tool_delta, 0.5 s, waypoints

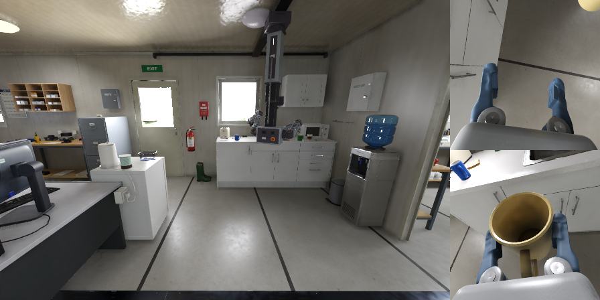R 707 370 2321, -15 37 92, 99 0 16, 71. L 498 338 2448, 50 86 9, -4 12 -99, 72. Base. Camera 1425, 0 24 97, 100 0 0

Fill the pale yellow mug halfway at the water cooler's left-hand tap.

R501500500501500500491 L500500500 B535480463
